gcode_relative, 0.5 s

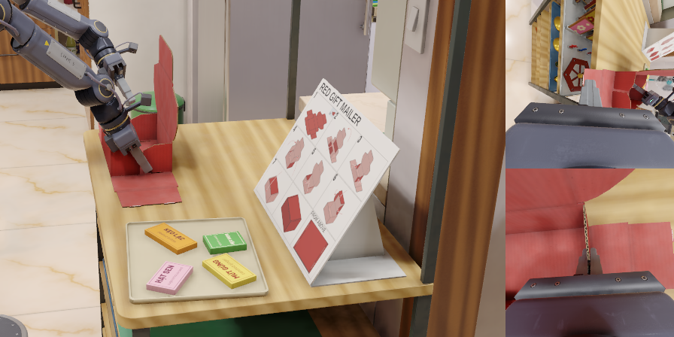R 553 -101 23, 50 2 -87, 3 -100 0, 2. L 558 306 53, 39 -65 -65, 2 -70 71, 0. Base. Camera 357 -1928 816, 22 89 -40, 97 -23 3

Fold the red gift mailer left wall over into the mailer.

T1 G91 G1 X-0.2 Y-1.4 Z0.0 A3.6 B0.2 C0.0 S0.5
T2 G91 G1 X-4.5 Y-0.3 Z-8.8 A0.4 B-0.1 C0.5 S0.5
